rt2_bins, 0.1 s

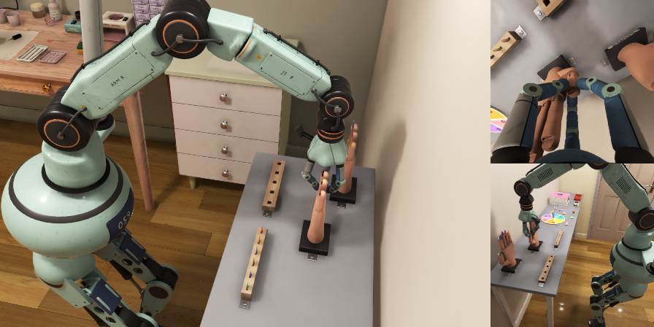R 563 104 141, 1 0 -100, 89 46 1, 16, tips 0 -15 146, 14 8 146, -15 9 146. Base. Camera 588 -789 938, -19 74 -64, 97 25 1

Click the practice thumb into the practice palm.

0 128 128 124 128 128 128 254 128 128 128 128 128 128 128 128 128 128 128 128
